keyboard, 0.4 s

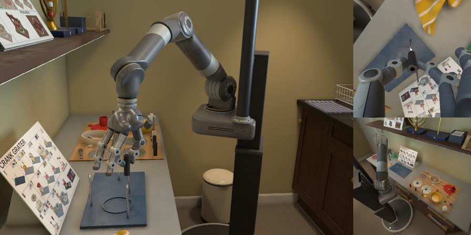R -151 438 996, -2 100 -3, -65 -3 -76, 14, tips 0 -20 176, 30 95 176, 0 17 178, -30 95 176. Base. Camera 672, 1 28 96, 100 -3 0

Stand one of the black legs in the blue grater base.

> f10 s1 x14 middle 0 1 0
